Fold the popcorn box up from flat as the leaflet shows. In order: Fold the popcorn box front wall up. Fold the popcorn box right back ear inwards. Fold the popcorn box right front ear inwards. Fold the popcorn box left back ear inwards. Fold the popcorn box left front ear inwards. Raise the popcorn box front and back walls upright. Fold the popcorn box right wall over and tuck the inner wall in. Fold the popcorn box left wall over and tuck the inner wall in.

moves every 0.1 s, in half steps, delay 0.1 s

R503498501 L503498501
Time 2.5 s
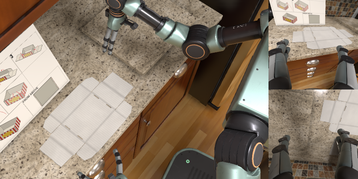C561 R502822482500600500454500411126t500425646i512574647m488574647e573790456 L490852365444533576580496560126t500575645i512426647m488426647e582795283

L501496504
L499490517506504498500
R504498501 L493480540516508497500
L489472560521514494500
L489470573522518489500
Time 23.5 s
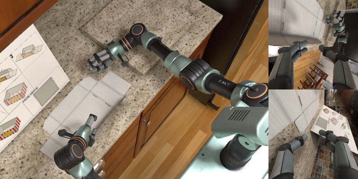C561 R479858468421535450472406480030t500476646i512523647m488523647e575816439 L483844399525564572521423561030t500524645i512477647m488477647e525843313

R495498497 L533542481
R496498498503502500500 L535534476
R494500499504502499500 L529534479
R493502498 L522532482
R496500498502500499500 L511520491
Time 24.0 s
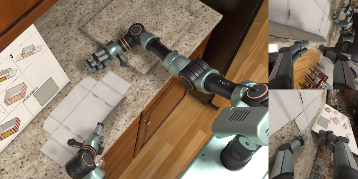C561 R477859468420537452471407476030t500476646i512523647m488523647e574814439 L491854394523564573520423561029t500524645i512478647m488477647e537846307

R500498497502500499500 L505506496
hold
hold
L502472499
L497450500
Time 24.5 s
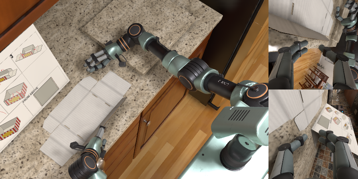C561 R477859468421538452471407476030t500476646i512523647m488523647e574815438 L492855394523564573520423561030t500524645i512478647m488477647e538846307

L477456516
L460476530
L469492523
L489504506
L500512497
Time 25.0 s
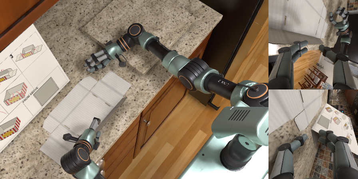C561 R476859469421538452471407476030t500476646i512523647m488523647e574815438 L485847399523564573520423561030t500524645i512478647m488477647e529844312

L503516495
L506516492
L511516491
L514518489
L515518487
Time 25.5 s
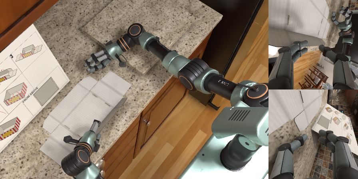C561 R477859468421538452471407476030t500476646i512523647m488523647e574815438 L487852397523564573520423561030t500524645i512478647m488477647e533845310

L514516489i500499500
L512516490
L508510494
hold
hold
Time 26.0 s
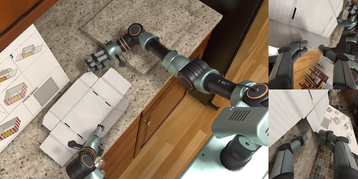C561 R477859468421538452471407476030t500476646i512523647m488523647e574815438 L490856395523564573520423561030t500524645i512477647m488477647e536846307

hold
hold
hold
L500500500
hold
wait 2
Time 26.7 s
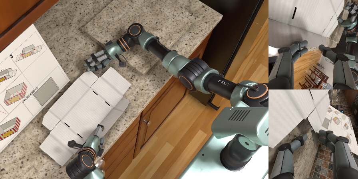C561 R477859468421538452471407476030t500476646i512523647m488523647e574815438 L490856395523564573520423561030t500524645i512477647m488477647e536846308

R488498479497500500500 L500496500
R473498460494500502500
R467498450494500502500 L499496498
R467496450494500502500 L499494498
R467496450494500502500 L494474502
R470496454494500502500 L486454511500504500500
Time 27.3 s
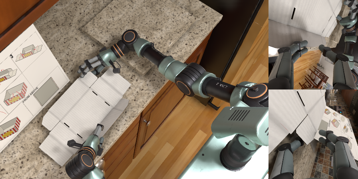C561 R469859458420534450472406480030t500476646i512523647m488523647e570818432 L489855396523564573520423561030t500524645i512477647m488477647e535845309

R483498473 L473458533497528503500
R495498491 L463476553494552502500
R500498500 L455494562494550502500
L457524561498528501500
L471548544
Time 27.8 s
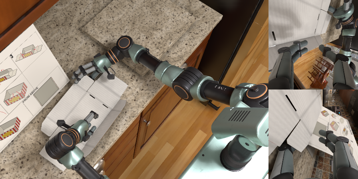C561 R465859454420532450473405482030t500475646i512523647m488523647e569818431 L480849408543567561539426555030t500524645i512477647m488477647e512836326

R506494495500500500500 L488556520
L497556505
L500556500
L500546500
Rt500502499 L500528500
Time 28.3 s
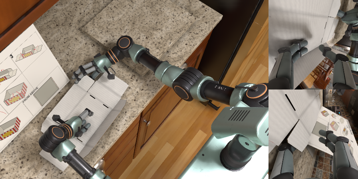C561 R466859453420533450472405483033t500473647i512523647m488523647e569818431 L476864413543567560540426554027t500524645i512480646m488480646e511835326

L503516500
Rt500505498 Li500494501m500494501
Li500493502m500492502
Rt500505499 Li500491502m500491502
Li500490502m500490502
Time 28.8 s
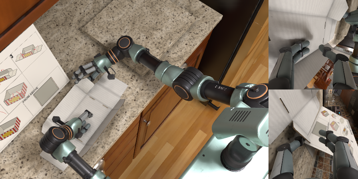C561 R466859453420532450473405482031t500475646i512523647m488523647e569818431 L476864412543568560540426554025t500524645i512482646m488482646e511835326

L504512499500500497500i500490502m500489502
Rt500504499 Li500489502m500489502
Li500489502m500488502
Rt500504499 Li500489502
R500496497504498499500 Li500488502m500488502
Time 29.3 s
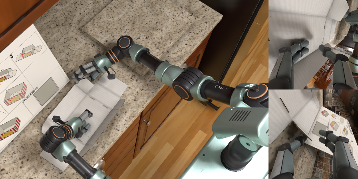C561 R466859453420532450473405482030t500476645i512523647m488523647e569818431 L476864413543568560540427555027t500524645i512480646m488480646e511835326

R502494493516486497500 Lm500487502
R505488491526474494500 L503514497i500488502
R508478488521474488500 Li500488502m500487502
R510476487510482484500
R508482491504488486500t500501499
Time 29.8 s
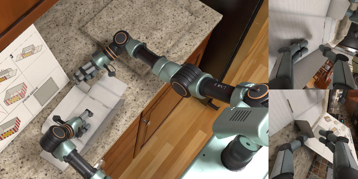C561 R468856452430545444471411465028t500478645i512523647m488523647e566814432 L477864413543568560540426555029t500524645i512478647m488478646e511835327

R503492495501494492500
R496504498499502496500t500499500 Li500489502m500487502
R487516503502510496500
R478530511503520495500t500498501 Li500489502
R472538513505524496500
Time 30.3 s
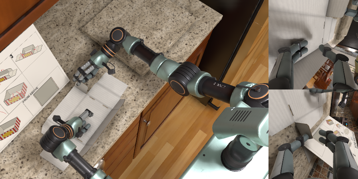C561 R467857452433550445465414464028t500478645i512523647m488523647e564812432 L477864413543568560540426555030t500524645i512477647m488477647e511835327

R481526508503518497500t500498501
R494508502
Li500490501
hold
R499498498
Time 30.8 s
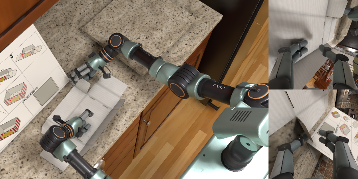C561 R463862454429552453460415466030t500476646i512523647m488523647e564813430 L477864413543568560540426555030t500524645i512477647m488477647e511835327

hold
R496500498
R494500499
hold
hold
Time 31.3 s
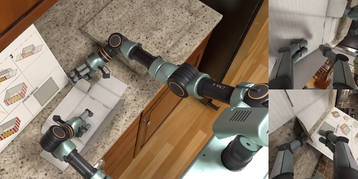C561 R463862454429552453460415466030t500475646i512523647m488523647e563812431 L477864413543568560540426555030t500524645i512477647m488477647e511835327

hold
R506498498514488491500 Li500490500
R514498499529478482500
R516496500533474478500
R516500497532474476500 Li500490501
R516498497533474478500
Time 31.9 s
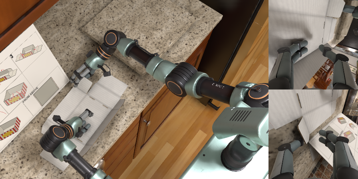C561 R466862454443569455457429445030t500475646i512523647m488523647e559808430 L477864413543568560540426555030t500524645i512477646m488477647e511835327

R516498497532476479500 Li500490502
R512496498521484485500
R503498497
Lm500489501
hold
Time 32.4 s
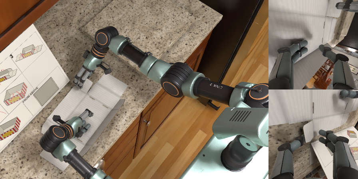C561 R469862454459583462459446427030t500476646i512523647m488523647e556806428 L477864413543568560540426554030t500524645i512477647m488477647e511835327

hold
hold
hold
R502500499
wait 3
R500500500497498503500t500506500i500495500m500495500
R501502502494498505500
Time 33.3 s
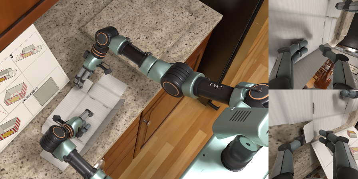C561 R469862454458583462459446427030t500476646i512523647m488523647e557806429 L477864413543568560540426554030t500524645i512477647m488477647e511835327

R501502502494498505500t500506500i500495500m500495500
R501500502494498505500t500506500i500495500m500495500 Li500491502
R503498500497498505500t500506500i500495500m500495500
R503500500498500504500t500506500i500495500m500495500
R503500497498502504500t500506500i500495500m500495500
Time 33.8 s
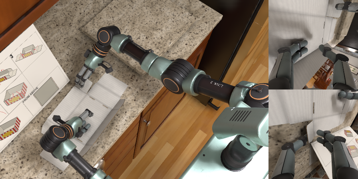C561 R469863454455579457463440429013t500485646i512515647m488515647e558806430 L477864413543568560540426555030t500524645i512477647m488477647e511835327

R503498497501502507500t500506500i500495500m500495500
R505498496507502515500t500506500i500495500m500495500
R508494494513500523500t500506500i500495500m500495500
R512492490518500529500t500504499i500495500m500495500 Lm500488501
R515492487523500538500t500501499i500499500m500495500
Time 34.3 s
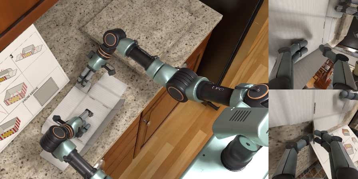C561 R471862454444574463470441425000t500492647i512509647m488509647e567821424 L477864413543568560540426555030t500524645i512477647m488477647e511835327

R517492486528500544500t500507497i500495498m500496498
R523494484532496549500t500514493i500491496m500493496
R526496484532492549500t500519490i500487494m500490494
R524498485532484539500t500517491
R521500488533478525500i500486494m500489495
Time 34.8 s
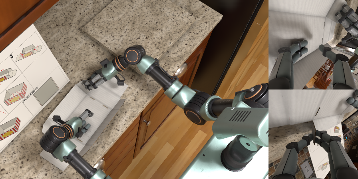C561 R476859450418553478496456410000t500494645i512509647m488507646e586838413 L477864413543568560540426554029t500524645i512477647m488478647e511835327

R520502489534474511500i500486493
R521506491538470502500
R519508492539472497500 Li500491501
R516510492538478492500i500483492m500492497 L500516497
R514510491533482493500
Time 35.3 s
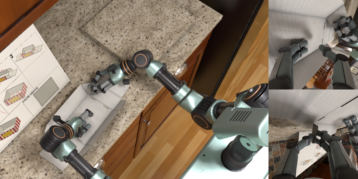C561 R481860448420555477521489403000t500494645i512511648m488505645e588839411 L477864413543568560540426555029t500524645i512477647m488477646e511835327

R509510495523488497500
R506510498513492497500i500481491m500493498
R502508499
hold
Lm500488502
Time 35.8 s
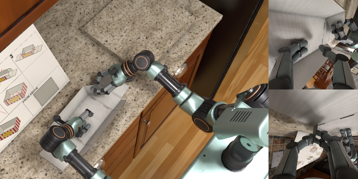C561 R483860447422559479528503404000t500494645i512511648m488505646e589840410 L477864413543568560540426555030t500524645i512477647m488477646e511835327

hold
R503510497505498503500
R509512495513496510500
R512514495516496513500t500515492i500480489m500494497
R510514497516496513500
R507510496511496507500
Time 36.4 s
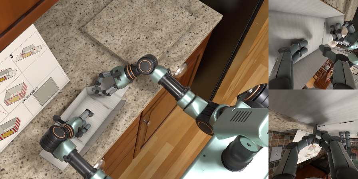C561 R485862446416551483529517406000t500494645i512511648m488505645e594842406 L477864413543568560540426555030t500524645i512477647m488477647e511835327

hold
hold
R495502504491502489500t500512495i500485493m500495499
R492500506484502480500t500504498i500495498m500498499
R489498506481502477500t500499500i500501500m500501500
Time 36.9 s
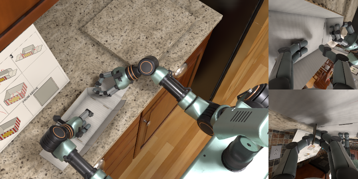C561 R484861447419555481529510405000t500494645i512511648m488506646e592841408 L477864413543568560540426555030t500524645i512477647m488477647e511835327

R494494508484506477500t500498500i500502500m500502500 Li500491500
R505484519485508479500t500497500i500504500m500503500
R518474534489508480500t500496500i500505500m500504500
R524466545489510480500t500486499i500511499m500512500 Lm500489502
R523464543484514477500t500484499i500512499m500513501
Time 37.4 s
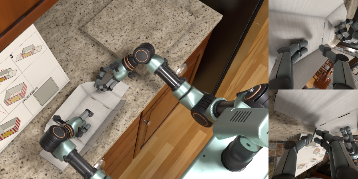C561 R487857453429567479523493403010t500487646i512517648m488511646e588837417 L477864413543568560540426555030t500524645i512477646m488477647e511835327

R510466525471520464500t500488500i500507499m500511501 Li500491502
R496468511459526453500t500495500 Li500491502
R490474503456528453500 Lm500490501
R490480500457528457500i500499500
R493486501461526462500m500501500
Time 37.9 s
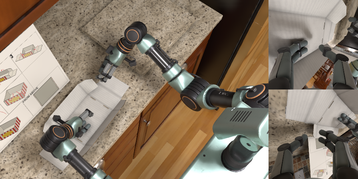C561 R488849457453581465487454412030t500476645i512523647m488522647e574825427 L477864413543568560540426555030t500524645i512477646m488477647e511835327

R491486502458528462500
R490486503449542457500
R487488503439558451500 Lm500490501
R487494503444570453500 Li500491502
R488500502453574458500
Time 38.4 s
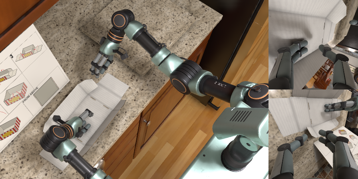C561 R485847457463576446437437455030t500476645i512523647m488523647e565810435 L477864413543568560540427555029t500524645i512477647m488477647e511835327

R487502500461576459500
R484502500465578454500
R482504497467576450500
R479506496467576447500
R477508498469576443500
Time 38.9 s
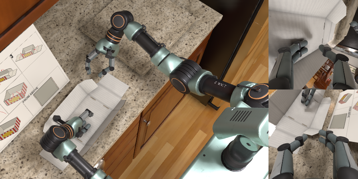C561 R481848457459577450410476537030t500476645i512523647m488523647e564811434 L477864413543568560540427555030t500524645i512477647m488477647e511835327

R479510499471570446500
R486506499482546466500
hold
R500500500500502497500 Li500491501
hold
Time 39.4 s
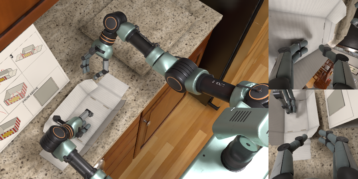C561 R479849457463580453421500562030t500476645i512523647m488523647e561807433 L477864413543568560540427555029t500524645i512477647m488477647e511835327

hold
R507518499
R513536500
R514550499 Lm500489501
R513552494
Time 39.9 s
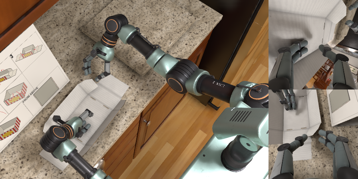C561 R481855457463580453421500561030t500476645i512523647m488523647e562809433 L477864413543568560540427555029t500524645i512477647m488477647e511835327

R514548489
R514536489
R518520480
R521506472
R521500465
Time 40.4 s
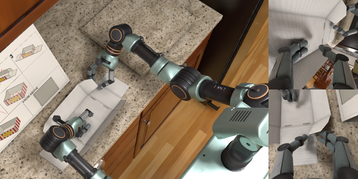C561 R486863452463580453421499562030t500476645i512523647m488523647e567819428 L477864413543568560540427555029t500524645i512477647m488478646e511835327

R518498462
R512496454 Lm500488502
R501496448
R486498445
R473500445
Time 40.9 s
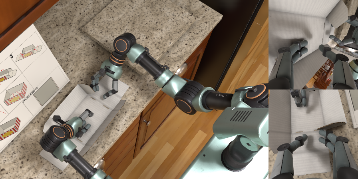C561 R487863439463580453421500562030t500476645i512523647m488523647e571827419 L477864413543568560540427555030t500524645i512477647m488477647e511835327

R459502456
R451504468
R450506484
R457510494
R474508503
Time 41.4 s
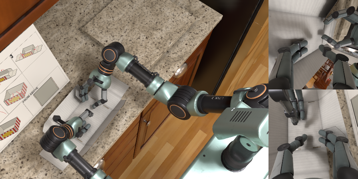C561 R476864433463580453421500561029t500476645i512523647m488522646e562822415 L477864413543568560540426555030t500524645i512477647m488477647e511835327

R497498503
R527474496
R555450491m500502501 Lm500489501
R569430503m500501500
R574426517
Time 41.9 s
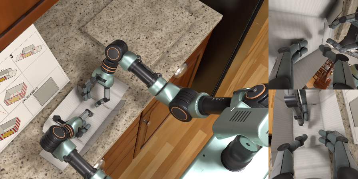C561 R484855433462580453421499562030t500475645i512523647m488523647e568828414 L477864413543568560540426555030t500524645i512477647m488477647e511835327

R589452517
R604486510
R604516495
R583536481
R546550483 Lm500489502
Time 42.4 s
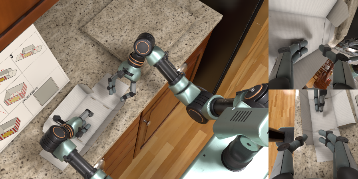C561 R509853433462580453421499562030t500475645i512523647m488523646e588837415 L477864413543568560540427555030t500524645i512477647m488477647e511835327

R510554497
R489550506 Li500492501
R482540512
R462524526
R444510538
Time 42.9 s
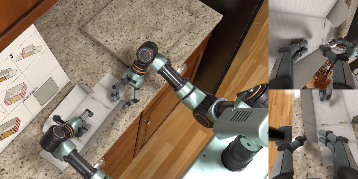C561 R507864436463580452421500561030t500475645i512523647m488523646e587837415 L477864413543568560540427555030t500524645i512477647m488477647e511835327

R437502534
R438500519t500501500
R440498503
R446500485 Lm500490501
R453500468t500502500
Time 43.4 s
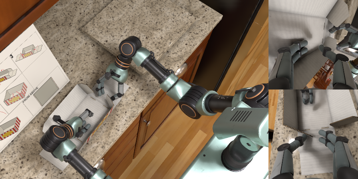C561 R490865438463580452421500561030t500475645i512523647m488523646e574829418 L477864413543568560540427555030t500524645i512477647m488477647e511835327

R462500456
R473498448
R484500443
R502502446
R514502457
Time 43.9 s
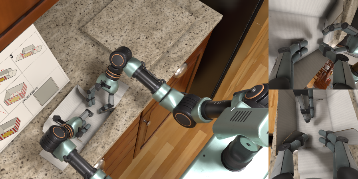C561 R486865425463580453421499561028t500477645i512523647m488523646e570831407 L477864413543568560540426555029t500524645i512477647m488477647e511835327

R514502476t500499500
R505498496
R489476524 Li500491502
R477450545t500499500
R474428534
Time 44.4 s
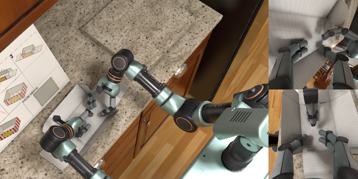C561 R485860428463580453421500561029t500476645i512523647m488523646e569830409 L477864413543568560540426555029t500524645i512477647m488477647e511835327

R478424511
R484448500
R493482498 Lm500489501
hold
Li500491501
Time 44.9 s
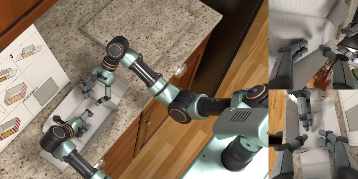C561 R482849429463580453421500561029t500476645i512523647m488523646e564826412 L477864413543568560540426555029t500524645i512477647m488478647e511835327

hold
hold
hold
R500502503
hold
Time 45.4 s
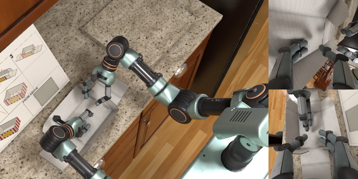C561 R482849429463580453421500561029t500476645i512523647m488523646e565826412 L477864413543568560540426555029t500524645i512477647m488478647e511835327

hold
hold
R497502497509496508500 L490494485m500488502
R496506493517492517500 L480470475
R495510488517492517500 L470456470
R497510484513494513500 L466452468503504503500i500504499m500504499
